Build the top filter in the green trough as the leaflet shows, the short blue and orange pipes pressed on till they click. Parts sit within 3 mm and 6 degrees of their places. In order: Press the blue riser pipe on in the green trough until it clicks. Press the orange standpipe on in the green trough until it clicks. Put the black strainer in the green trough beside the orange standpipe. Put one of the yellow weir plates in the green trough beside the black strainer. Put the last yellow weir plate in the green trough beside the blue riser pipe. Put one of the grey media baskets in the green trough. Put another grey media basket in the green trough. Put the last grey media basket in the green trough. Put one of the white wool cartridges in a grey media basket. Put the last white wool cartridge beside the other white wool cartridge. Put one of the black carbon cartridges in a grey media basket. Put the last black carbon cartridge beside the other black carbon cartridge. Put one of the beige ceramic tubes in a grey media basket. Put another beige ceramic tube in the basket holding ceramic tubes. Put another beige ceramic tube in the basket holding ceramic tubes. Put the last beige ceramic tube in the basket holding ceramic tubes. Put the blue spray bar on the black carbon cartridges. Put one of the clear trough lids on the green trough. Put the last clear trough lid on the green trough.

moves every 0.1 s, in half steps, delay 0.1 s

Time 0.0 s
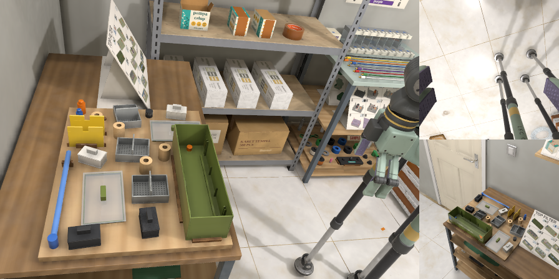C539 R607623386500600500509500600120e683603362

hold
B503499502
B511495506
B521490511
B532486517
B541482522
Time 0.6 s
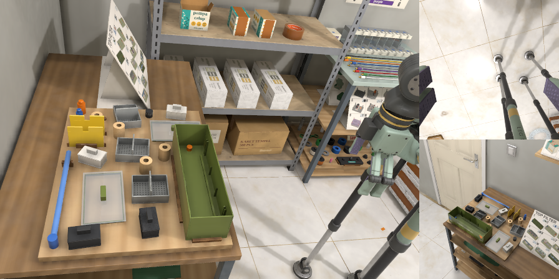C539 R603623387500600500507500600120e680603364

B549479526
B554477529
B558476532
B562474534
B561474533
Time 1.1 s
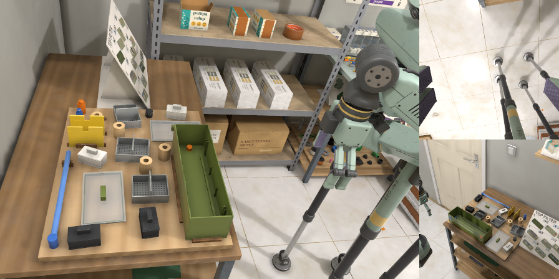C539 R581623389500600500496500600120e662603374

B559475531
B555477530
B549479527
B542482523
B534485518
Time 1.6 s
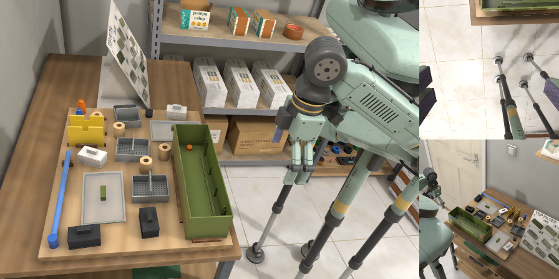C539 R558623389500600500485500599120e640603383

B523490513
B512495507
hold
hold
R481504515500502500460e498470512 B500500500
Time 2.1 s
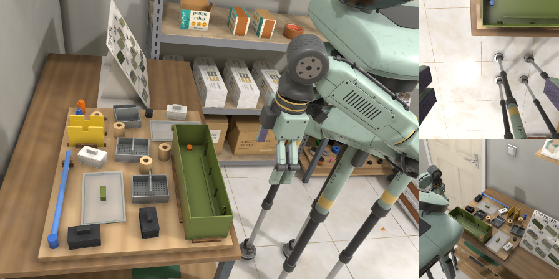C539 R552623388500600500481500598120e632603385

R457512530500504500460e484454512
R435518546500510500460e450474484
R422520555500516500460
R414522558500524500460
R413522560499532502460
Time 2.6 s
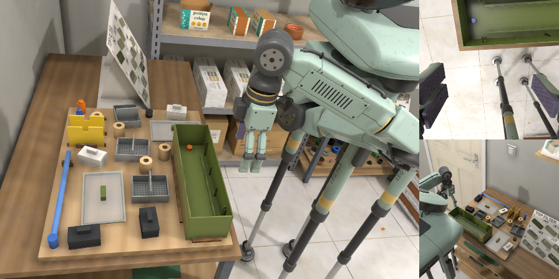C539 R537627398501600500491500600094e622597383

R415522561501536503460
R418522560501538503460e395508473
R418522558502538501464
R416522559500538500500
R416522559499536502500
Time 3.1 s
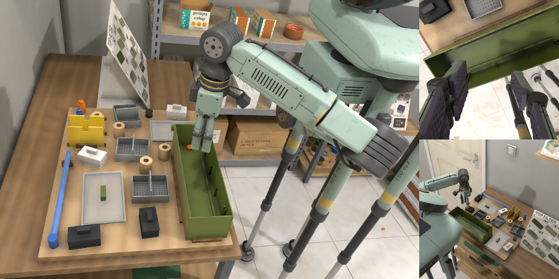C539 R515633414501600500524500597048e595596376

R418522558501536503500e401500506
R416522557501538503500
R416522557499538502500
R416522559499536502500
R418522558501536503500e405508528
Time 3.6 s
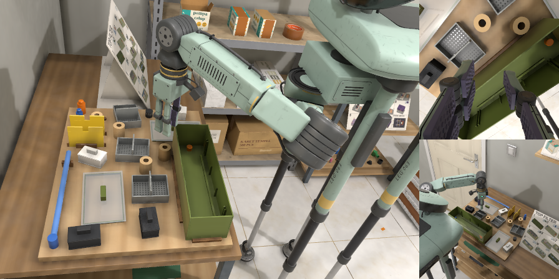C539 R492639430501600499556500583035e566597379

R416522557501538503500e407510533
R416522557501538503500e407514540
R416522559501538503500e410518545
R416522559499538502500e415518550
R416520557499536502500e420518554
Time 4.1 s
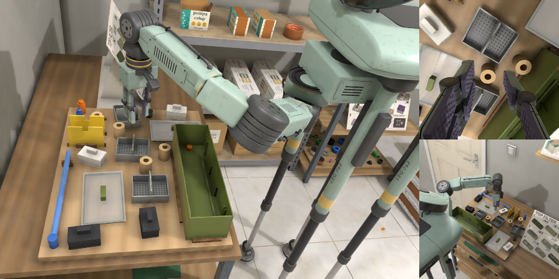C539 R470645446501600500581499559035e540600389

R416522557501536503500e425520558
R415522557501538503500
R415522557499538502500
R416522559499538502500
R418524558501536503500
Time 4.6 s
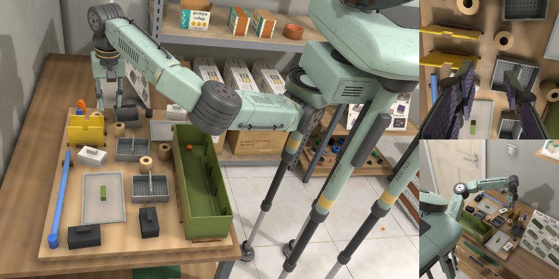C539 R448650462502600500596499528035e519606406

R416526557501532504500e446518583
R415528557499530504500e449518595
R420530554499522502500e456522597
R431536545499514502500e465522590
R453532527
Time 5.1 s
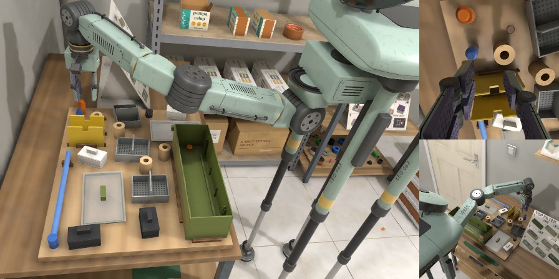C539 R426658478502600500600498502035e504612431

R474526515
R488516505501500503500
hold
hold
hold
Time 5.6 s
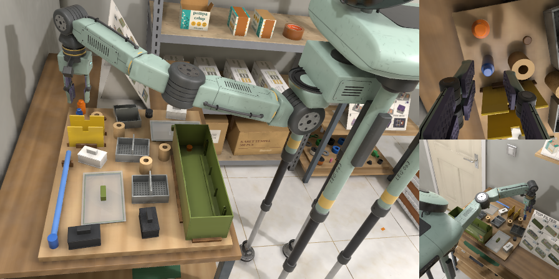C539 R421663481501600500600499501035e501615440

R499520497
R499542497499502502500
R499554497
R498554499500500500500
R500544500
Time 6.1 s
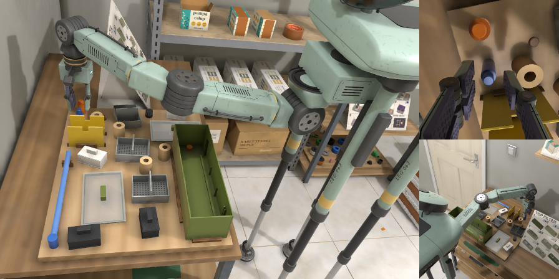C539 R421671480500600500600500500035e500619438

R500536500e499510496
R500520500e501502496
hold
hold
hold
R500500500500500500465
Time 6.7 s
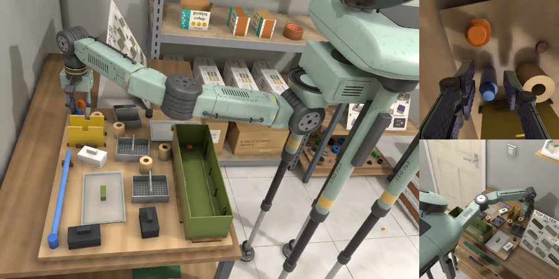C539 R421677481500600500600500500035e500622437

hold
hold
hold
hold
hold
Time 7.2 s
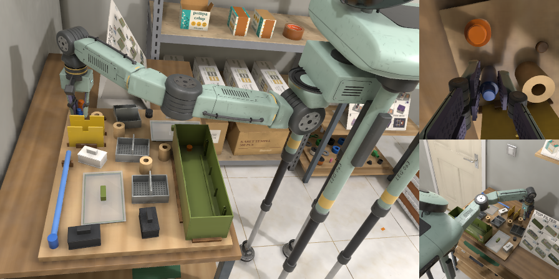C539 R421677481500600500600500500020e500622437

R500496500
R500478500
R501454498
R506428496
R514412488
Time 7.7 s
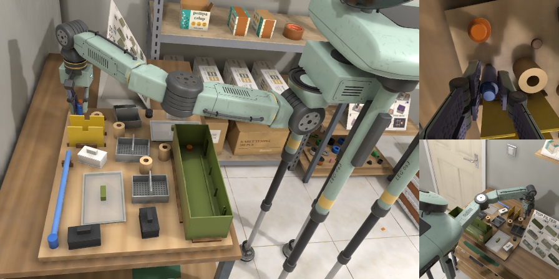C539 R421671480500600500600500500020e500620437

R533416469e521454461
R554430450e534456427
R568452438e545468407
R576470432e551480401
R580486429e557490403
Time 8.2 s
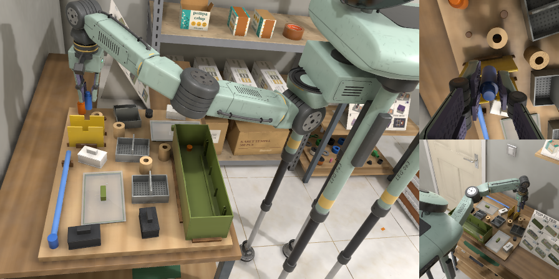C539 R434652469498600500600502500020e508609423

R582494428e561494408
R581498430e566498414
R582498428e571500418
R583500426e575502423
R583500426e580504429
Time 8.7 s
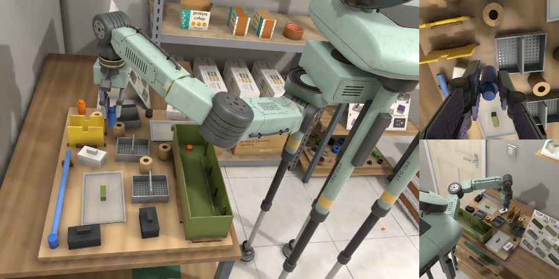C539 R455650449499600500600501500020e525607398

R583500426e584504435
R582500428e586504442
R582500428
R582500428
R580500427e595508459
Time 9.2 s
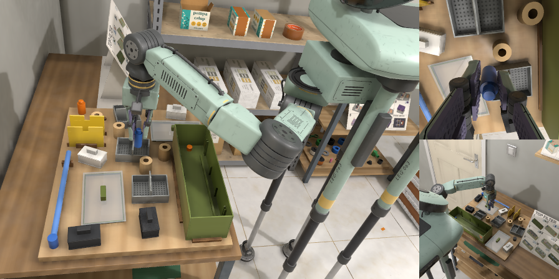C539 R477650430499600500600501500020e548608381

R583500426e608482470
R583500426e615480476
R583500426e607500480
R582500428e604512485
R583500426e612492498
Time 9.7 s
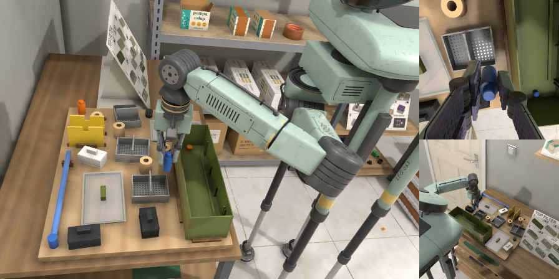C539 R499650410499600500600501500020e576608372

R580498427e611488506
R580498429e601506507
R574498433e592500515
R565500441e583484523
R550498455e561488520
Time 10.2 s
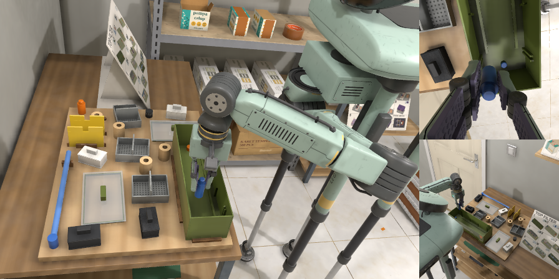C539 R520650391499600500600501500020e605608373

R533500471
R515506486
R504510495
R500510500
R500508500
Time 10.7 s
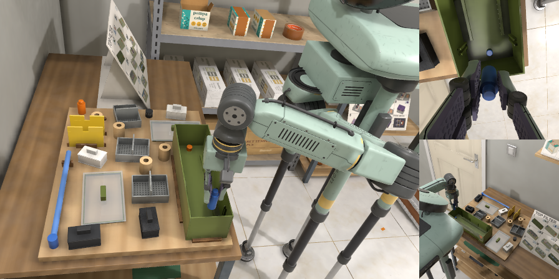C539 R526651385500600500600500500020e614608376

hold
hold
hold
R501524504
R501550504e506520496
R501570503e510530495
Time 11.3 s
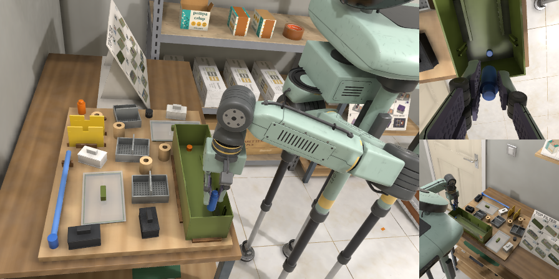C539 R526653386500600500600500500020e615609376

R502574501e508534494
R500564500e504530495
R499550502
R500534500
R500524500
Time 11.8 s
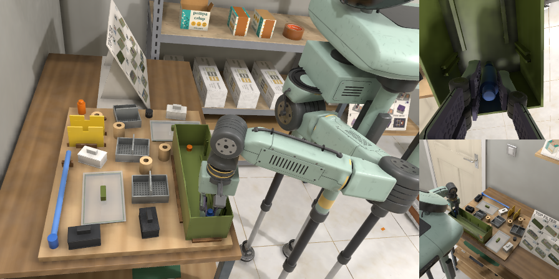C539 R527671386500600500600500500020e616617374

R500520500
R500520500
R500514500
hold
hold
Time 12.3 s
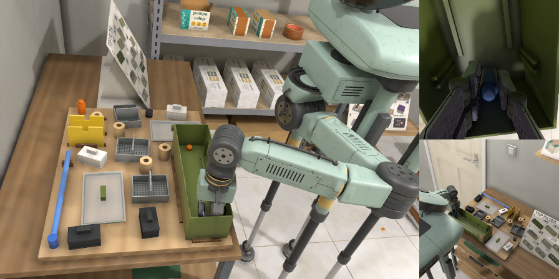C539 R527676386500600500600500500020e616620374

R500506500
R501512503
R501516503500498500500
R501522504
hold
hold
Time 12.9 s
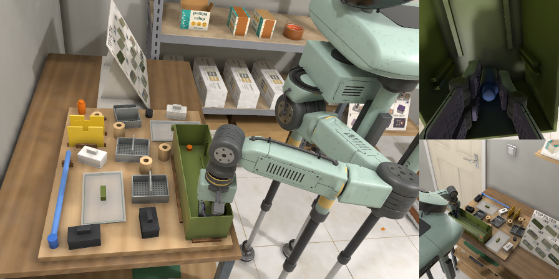C539 R527676386499600499600501501020e616620374

R501510504
R501502504e502498501
R501498503e499492502
R501494503
hold
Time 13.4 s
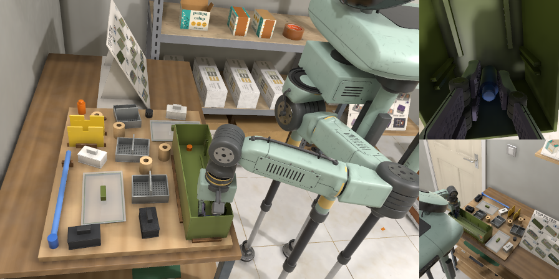C539 R527676387500600499600500501020e616620374

hold
hold
R501502503
R501504503
R501504503
hold
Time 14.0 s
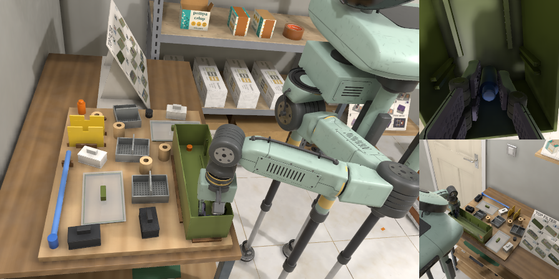C539 R527676387499600500600501501020e616620374

hold
R501502503501500498510
R501502503501500498507
hold
hold
R500486500
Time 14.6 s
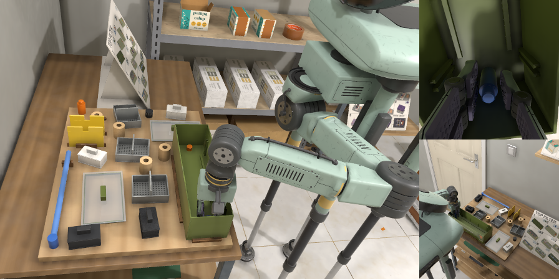C539 R527677387500600500600500501027e616620374

R500460500
R500434500
R500418500e498458508
R492408506e489450507
R480402517e473448504
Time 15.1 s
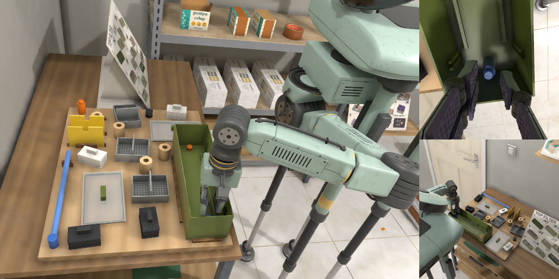C539 R527661387500600500600500501027e616614375

R463418536500498500500e451448501
R441444559500496500500e429450498
R424472572500494500500e410454498
R419492577500492500500e406464499
R418504579502492501500
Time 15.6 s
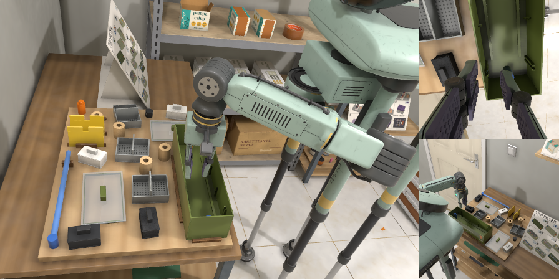C539 R513645401500600499600500504027e601600375

R421514577502492501500e392506495
R418518579502492501500e389512500
R420518577499492502500
R420516577499492502500e391510518
R420516577501492503500e390524521
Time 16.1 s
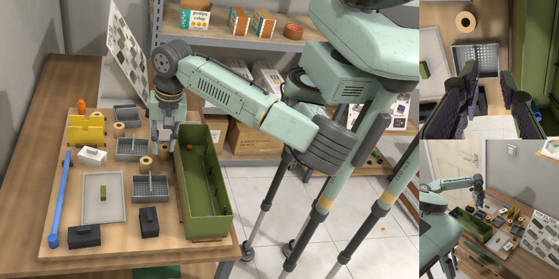C539 R491649422500600499599500512027e571598377

R419518575502492501500
R418518579499490502500
R420518577499490502500
R420518579499492502500e409502555
R421518575501492503500e418498560
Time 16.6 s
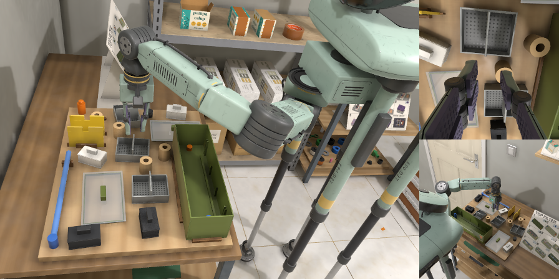C539 R469653443501600500598499520027e543601387

R419516575501492503500
R419516577499492502500
R421518575499492502500
R419518577501492503500e429514582
R419518577501492503500e433514590
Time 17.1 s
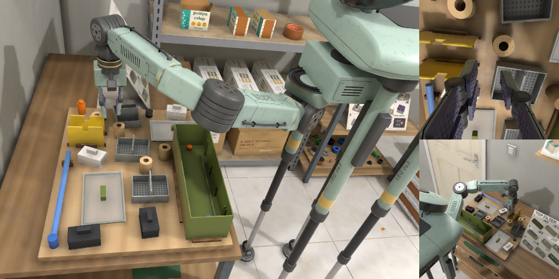C539 R448658464501600500596499528027e520604406

R419518575499492502500e440518596
R419518575499494502500e446524602
R422518574501494503500e451526608
R425518568
R440514554499498504500
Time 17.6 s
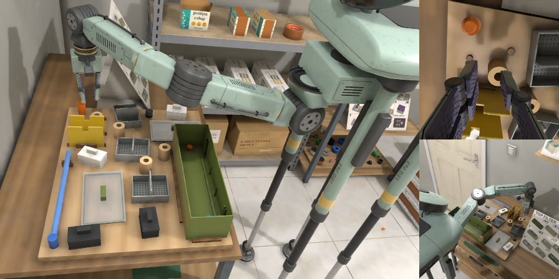C539 R427662485501600501594499534027e504609434

R459510537
R474506521
R487504506
hold
hold
